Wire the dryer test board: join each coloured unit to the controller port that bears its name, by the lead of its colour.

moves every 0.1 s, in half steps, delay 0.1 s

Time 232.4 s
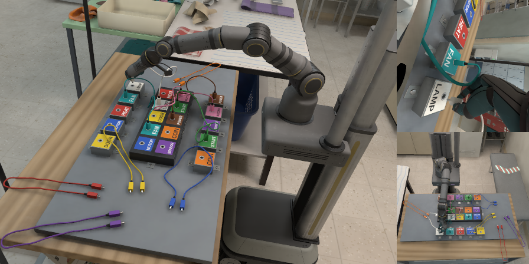C539 R450671538471574561417513445003t513528604i515548606m505538553e557610509

R503506506480500514500
R503506504486500511500
R502506502
hold
R500502500
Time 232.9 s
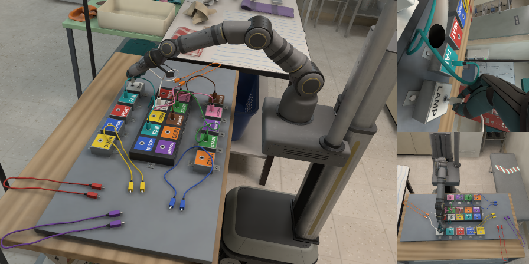C539 R450673538466578553417501445003t513528604i515548606m505538553e559606515

hold
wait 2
R500500502498500500500
R500502502
R500506502
R500508502
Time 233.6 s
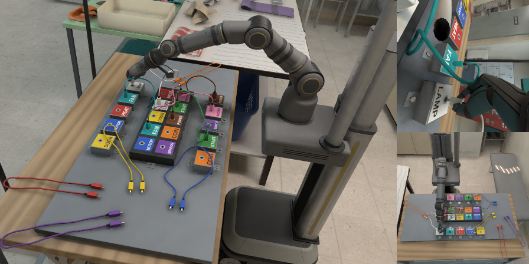C539 R450673538466578552417500445003t513528604i515548606m505538553e559607516

R500510500
R500510500
hold
Rt502516495i502483493
Rt502518494i502481492
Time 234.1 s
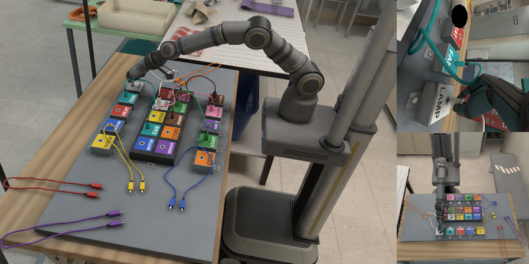C539 R450674538465578552417500445002t512528604i515548606m505538553e558607517

Rt503520492i499479490
Rt505521491i497477489
Rt506524489i502474486
Rt506525489i504472486
Ri505472485
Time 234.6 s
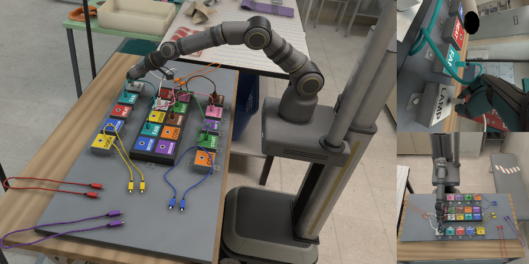C539 R450675538466578552417500445001t509529604i514548606m505538553e558607517

Rt507526488
hold
hold
hold
hold
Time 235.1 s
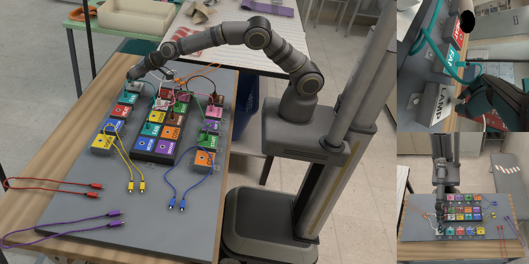C539 R450675538466578552417500445001t509529604i514548606m505538553e558607517

hold
hold
R505508503t507529486i506470483
R509516503t508531485i507468481
R511522504500496500500
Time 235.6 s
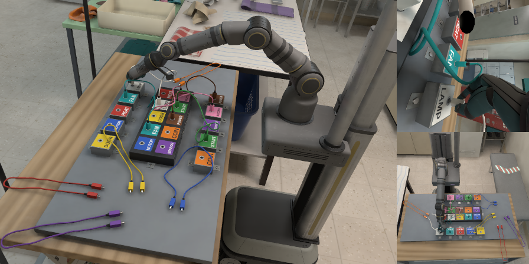C539 R450675538465578552417500445001t509529604i514548606m505538553e558607517

R509524505500492498500
R508524509500482498500
R506524509500476498500
R506524511500468498500e504510570
R504526513499464496500e505516572
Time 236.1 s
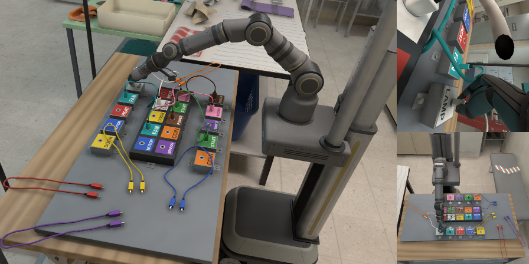C539 R451676537461578549421499438000t507530604i513548606m505538553e559606523

R504524513500460498500
R504522511500462498500
R502512510500472498500
R497502509
R497498507
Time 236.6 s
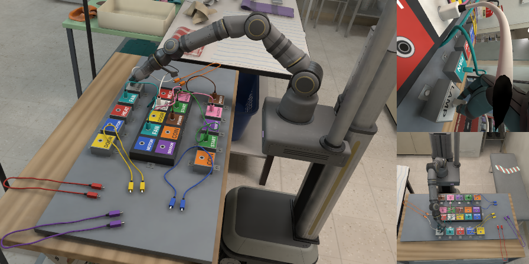C539 R451678538450578538438499421000t506530603i513548606m505538553e560609536

hold
hold
hold
R499500506
Rt508522491i505476488m500500502
R499498506t506505498i501495497m500500504
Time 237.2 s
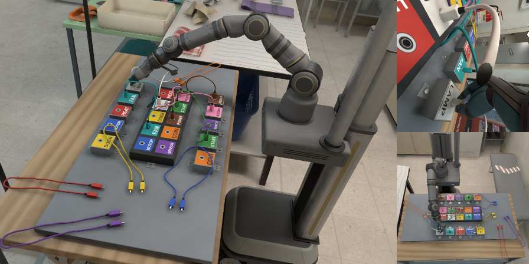C539 R451677538450578537441500419001t507530604i513548606m505538553e560609536

Rt505493500i499508499m500498507
R502492502t505491501i499510500m500499507
R510482496t504491501i499510500
R518462487t502496501i500506500
R527444481t500499500i500501500m500500501
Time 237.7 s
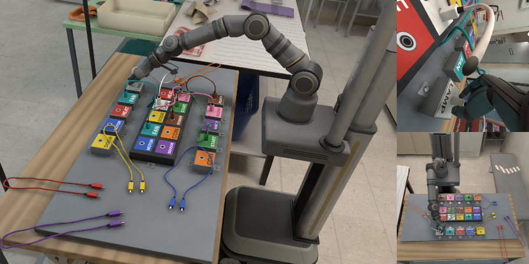C539 R451676538450578537441500420013t513521604i513557605m505536561e561608536

R532434476i500499500
R532436476
R524454484i500499500
R513474492
hold
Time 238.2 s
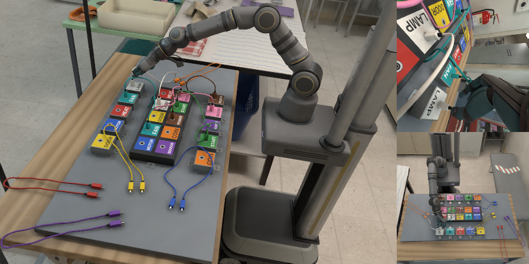C539 R457665534450578537441500420014t513521604i513559605m505536562e567599532

hold
hold
R499474496500500498500t500497500i500503500
R502452486497502496500t500494500i500506500
R505436459490510488500
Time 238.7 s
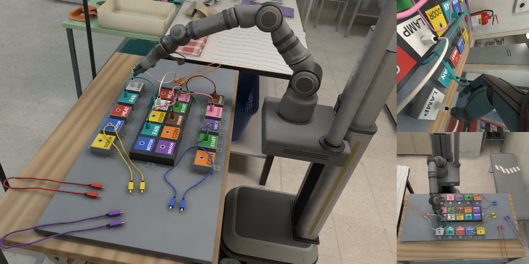C539 R458662533450578537441500420016t513519604i513560605m505536562e568598532

R509440425482516479500
R512452394474524470500
R515466376469528465500
R517480363463532462500
R517490355459534463500
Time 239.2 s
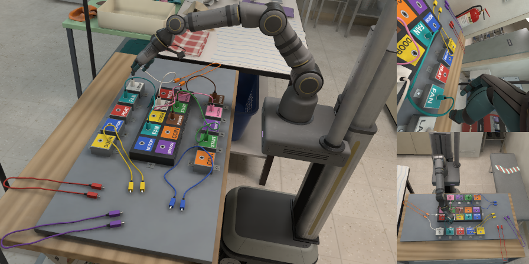C539 R460653516469590530431500428023t513515604i513564605m505536562e568596520

R518494349455534463500
R520498346453534464500
R520498348451534464500
R520500348449534466500
R520502350448536470500
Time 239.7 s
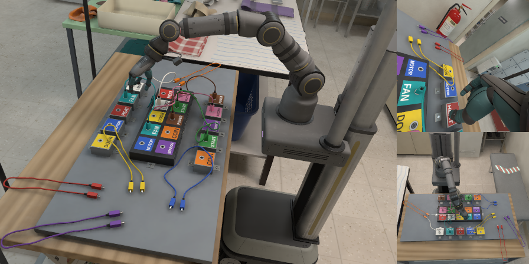C539 R465652484498600504416500446023t513515604i513564605m505536562e565600509

R522504350447536473500
R523512352445536475500
R525522352443534477500e504510463
R523540354442534482500e504510465
R524554360442534484500e503512469
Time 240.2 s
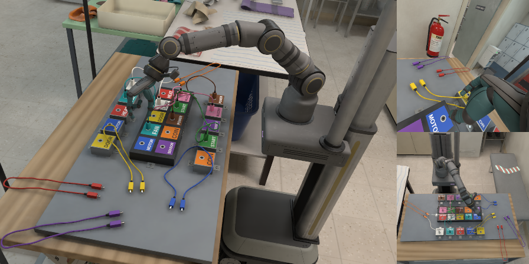C539 R470654452512593466405501468023t513515604i513564605m505536562e563603501

R524570368443534488500e494516477
R522584380445532489500
R518590404454526494500
R513588433467520496500
R508574464479514498500
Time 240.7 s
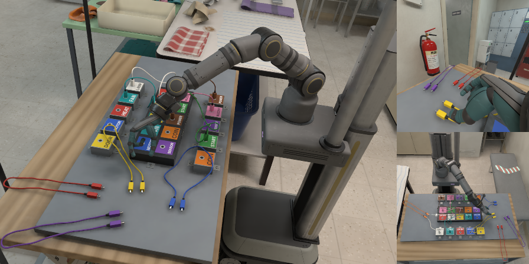C539 R474669426508573432401501489023t513515604i513564605m505536562e562607497

R503558485
R502534498
hold
hold
hold
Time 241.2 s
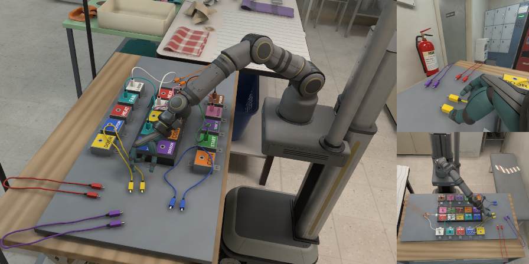C539 R475678423506568427400501493023t513515604i513564605m505536562e556614501

hold
R502518486t500506500i500495500
R501534471498498502500
R502546463i500495500
R501544469t500504500i500494500
R501532482t500504500i500494500
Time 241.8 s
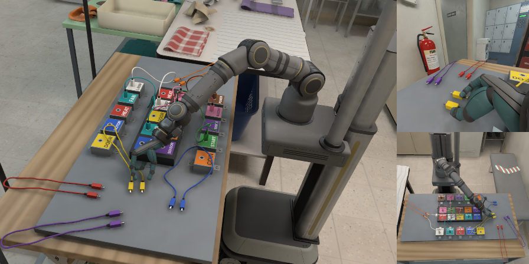C539 R475684418506568427400500493015t513520604i513559606m505536562e554618500

R503522491t500504500i500494500
Rt499504500i500494500
Rt500504500i501494500
Rt500504500i501494500
Rt500505500i501494500
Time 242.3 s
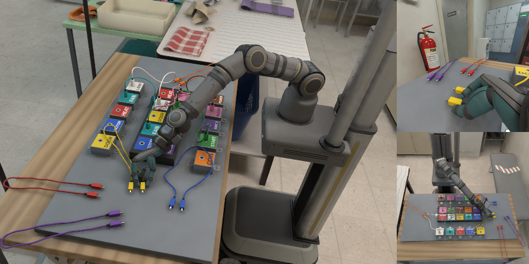C539 R475687416506568427400500493006t513525605i513550606m505536562e553622499

Rt499502499i500498499
Rt500509497i501491496m500500499
Rt501517493i503483492m500500497
Rt501521492i503481491
R499484504t500512496i501490496m500500497
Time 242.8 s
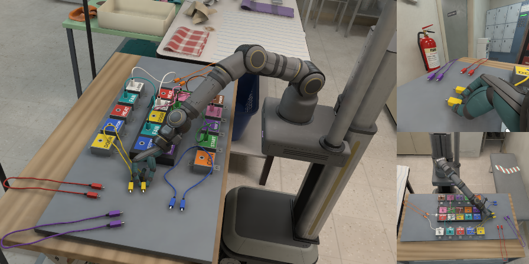C539 R475687416506568427400500492002t514527604i514547605m506537560e553622499

R497458509502500502500i500489496m500500497
R498424521508500501500t501512497
R496394537519500503500m500500497
R494372558531500503500
R493360578543502503500t502513496i502487495m500500498
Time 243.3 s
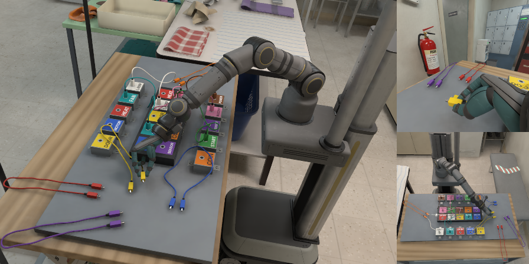C539 R475676420505572431400500492002t512527604i513548605m506537556e558614495

R493364597556502504500t503516494i503484493m500500498
R491380611568504504500t503518493i504481492
R490410619576504507500t503521492i504479490m500501498
R491442623580504506500t503523490i505477488
R491470623582504506500t503525489i505475487
